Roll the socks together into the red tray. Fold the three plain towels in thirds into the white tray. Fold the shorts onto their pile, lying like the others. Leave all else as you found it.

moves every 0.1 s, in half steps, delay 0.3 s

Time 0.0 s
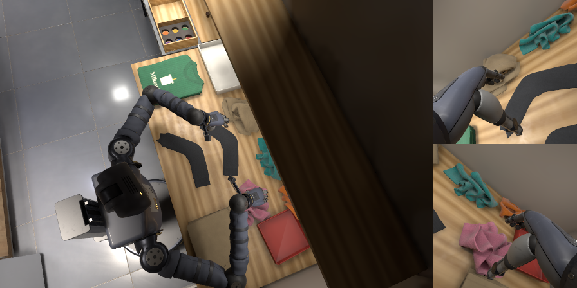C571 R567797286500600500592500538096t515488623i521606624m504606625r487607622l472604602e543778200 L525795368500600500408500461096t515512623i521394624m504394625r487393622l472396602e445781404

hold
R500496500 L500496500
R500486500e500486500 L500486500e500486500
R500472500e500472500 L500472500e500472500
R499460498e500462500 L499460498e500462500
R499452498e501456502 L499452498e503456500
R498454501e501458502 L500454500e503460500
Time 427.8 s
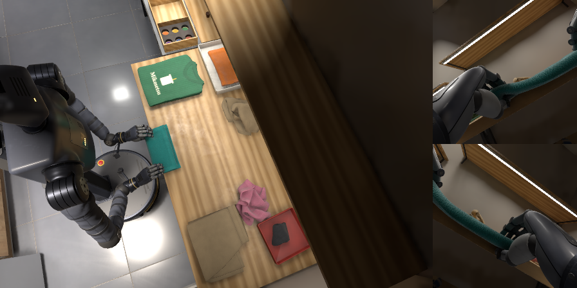C571 R452840327578543545537410521025t515527624i521567625m504568625r487567622l472570610e413789240 L436839371589542516458591492004t517455619i520436624m504435623r487434622l472432609e335793404

R496504498t504524486i500480493m501489496l500497500 L499502498t500491497i500513497m500506499r501503500l500502500
Rt504525486i501479493r500496499l500497500 L499502498t501485494i500515496m501507498r501503499l500502500
Rt504526485i501478492m501488496r500495500 Lt502481491i499517494m501508497
R497506497l500498500 L497502500t502477488i499520492m500510496r500504499l500502500
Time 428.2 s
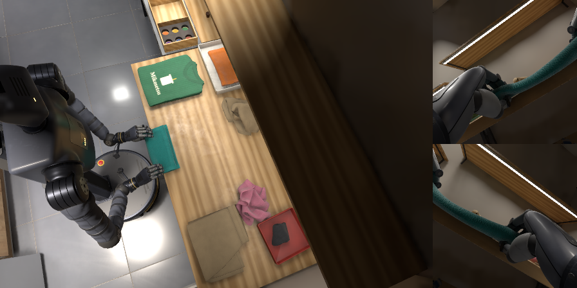C571 R452840327579542545537409521004t516544620i519563624m504564624r487563622l473563609e413789240 L435840371589542516458591493005t517456620i520437625m504436625r487438622l472437609e335793404

R496506498t504527485i499478491m500487496r501495499l500498500 Lt503473485i499522491m500511496
Ri499477491r501491497 L497502500t503472483i499523490m500512495
Rt503528484 L499502498t503472483i499524490m501512495r500504499l500501500
Rm501486495l500499500 Ll500501500
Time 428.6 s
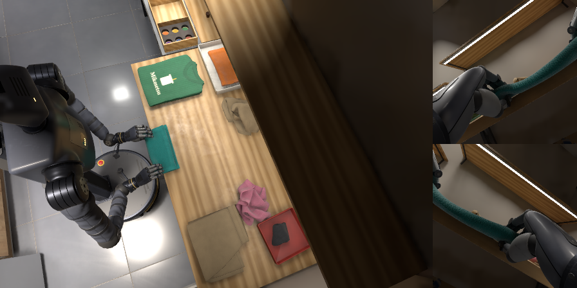C571 R451840326579542545536409521004t517544620i521562625m505563625r487561623l473560609e413789240 L435840371589542516459591493003t517456621i520437625m504437625r488440622l472440609e335793404

Rt503529483i496477490l500498500 Ll500501500
Lt505472483m501512495l500501500
Ri498476490
Rt505529483m501486494
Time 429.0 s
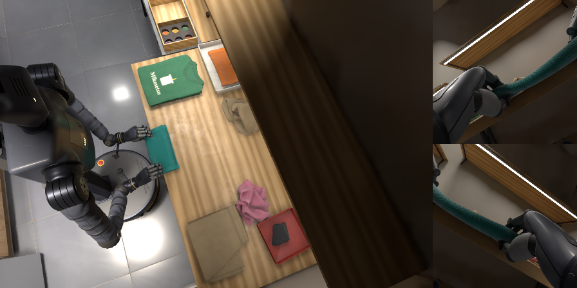C571 R451840326579542545536409521004t518543621i524561625m504563625r487560622l473559609e413790240 L435840371589542516459591493002t515455620i516437625m503438625r487441622l472441609e334793404

R499498498 L500494500i503525490
R499486498498500504500 L501482502500500503500
R502470499497500508500t505530483 L501466502498500507500
R504454499495500510500r501495498 L504450502498500510500m502512495r500502500l500501500e467484511
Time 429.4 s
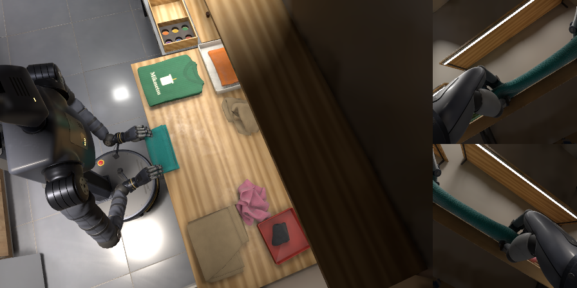C571 R451840327579542545536409521003t515543621i516561625m504562625r487559622l473557609e413790240 L435840371589542516459591493002t515455621i516437625m503438625r487441622l472442609e334793404

R506440500495500510500 L504440502498500510500t504476487i504522492m501511496
R507434502495500510500i504476490l500499500 L507434502498500510500t504478489i504521493m501510496
R511432506495500510500e518476471 L511432506498500510500t503477488r500501500
R515432511497500508500t505530482e520478477 L515432508498500510500t501483492i501517494m501508497l500501500
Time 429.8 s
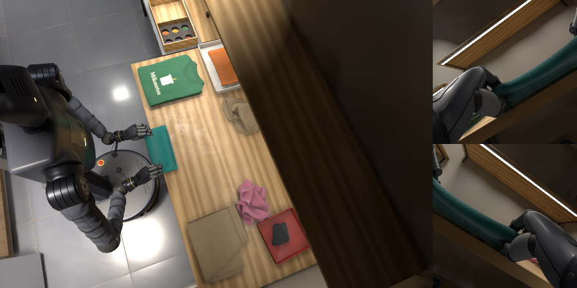C571 R451834327577547544540412524002t516543621i516561625m504561625r488554620l473557609e414786235 L435833371587546515454589492002t515455621i516437625m503439625r487444621l472442609e330791406

R522434516497500508500 L519434513498500510500t499489496i500514496m501506498r500502500
R526434517495500510500 L524434516498500510500
R527438519495500510500 L527436519498500510500
R530440519497500508500 L530438519498500510500t498487495l500501500
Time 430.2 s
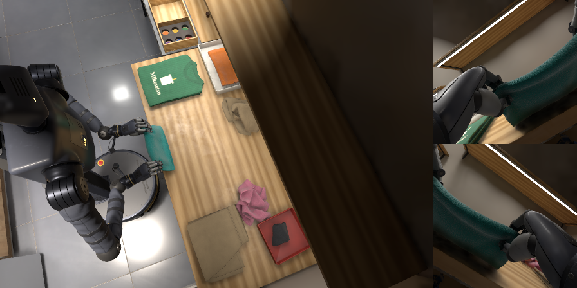C571 R453820328573554542547416527002t515543621i516561625m504560625r488553620l473556609e417781228 L437819372583554515447584491002t519456621i521438626m504440625r487445622l472443609e323787408

R533444519497500508500t505531482i504476490 L531444518499500508500i499514495
R534448521495500507500 L533448519501500507500
R537452521497500505500m500487495e530498513 L537450521500500506500m500506497
R540452521498500504500e534498515 L540452521500500506500
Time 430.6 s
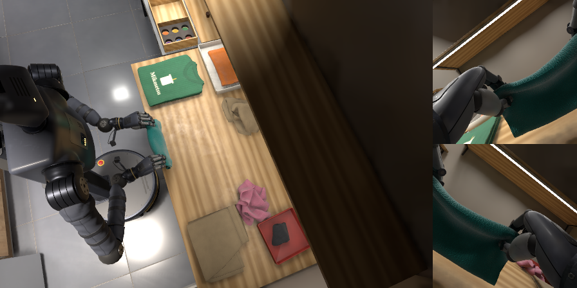C571 R459806332569560540552420530002t516543621i516561625m504560625r488553620l473556609e420778226 L443806376578560514441580489003t519457622i522439626m504440626r487446622l472444609e321787407

R543454521497500505500e536498519 L544454523500500506500
R547456523497500505500i504475490l500499500e535498522 L545456524500500506500
R551458525497500505500e539498527 L548458524500500506500
R551458525497502505500t505532481e543496528 L551460525500500506500
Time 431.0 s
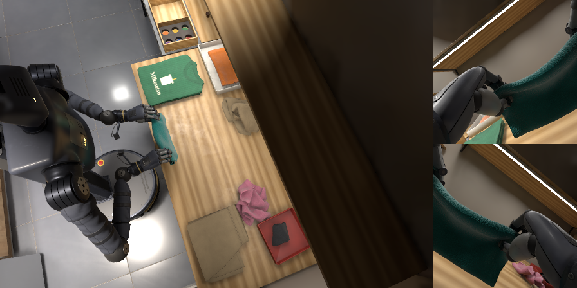C571 R467796336566565538556424532002t516543621i516561625m503560625r488553620l473556609e427778229 L450795380575564513437577489003t519457622i522439626m504440625r487447622l472445609e327789408

R551464525497502505500t504533481e543494528 L552464523498498507500
R549470523498500504500m502488495l500499500e539494527 L549468523500498506500
R540478518498500504500i501475489 L539476517500500503500
R528482510500500503500i501474489 L526484512500500503500
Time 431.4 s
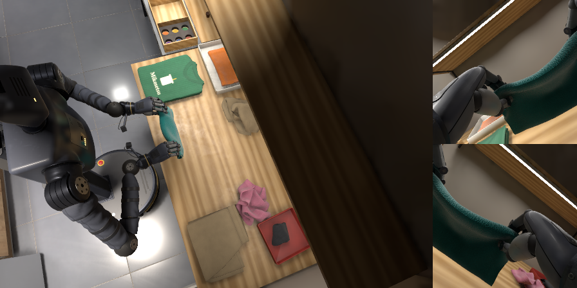C571 R477787341563568536559427534002t517542622i518560625m503558625r488553620l473555609e435777234 L461786386572568513433574489003t519457623i522439626m504440625r487447622l472445609e341791416

R514490507m501487494 L512490508
R504496502t502534480r500499500
L500500500
hold
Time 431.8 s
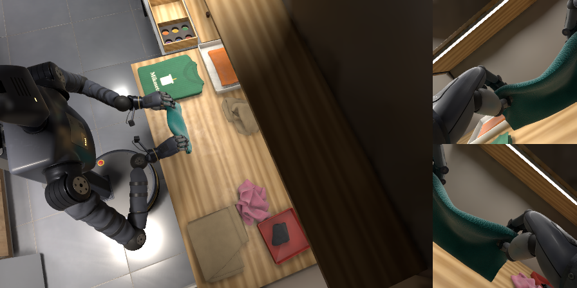C571 R486782346561571535562429535002t519542622i522560626m504559626r488552620l473554609e442776239 L469781390570570513431571488003t519457623i522439626m504440625r487447622l472445609e353790421

Rr500499500l500499500
hold
Rr500499500
Rr500499500
hold
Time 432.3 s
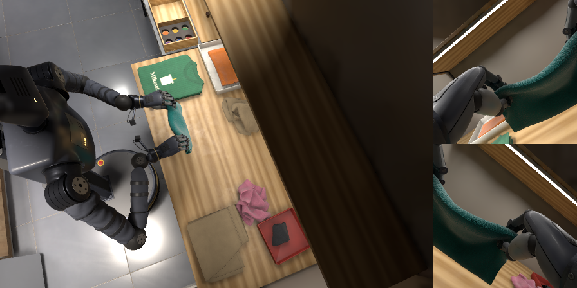C571 R486781346561571535561429535002t520542622i522560626m505558626r488551620l473553609e442776239 L470781390570570513431571488003t519457623i522439626m504441625r487447622l472445609e353790421

Rr500499500
Rr500499500 B500500504
B500500513
Rr500498499 B500500524
R500500503498500501500 L498500504 B500500534
B500500544
Lt499486494 B500500553
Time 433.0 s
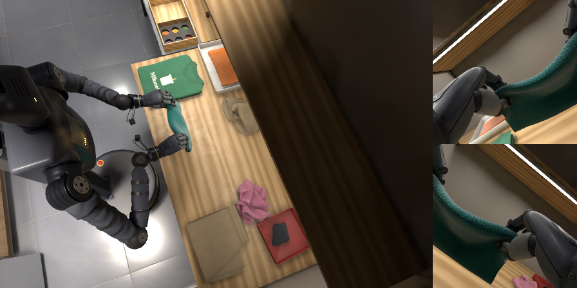C571 R486781349560571537561429536002t520542622i522560626m505558626r488550620l473553609e443776240 L468781393569570515431571486003t519457623i522439626m504440625r487447622l472445609e352790421

R498498501 B500500560
B500500567
B500500572
R498500501 L498500501 B500500576
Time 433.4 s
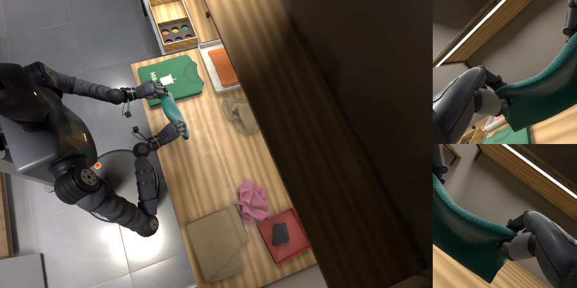C571 R481782366554571544555430545001t520542622i522560626m505558626r488548619l473553609e453776252 L457781407567570524434571477003t518457623i522439626m504440625r487447622l472445609e340790419

B500500579
B500500581
R500500500500498500500 L499498498 B500500581
B500500579
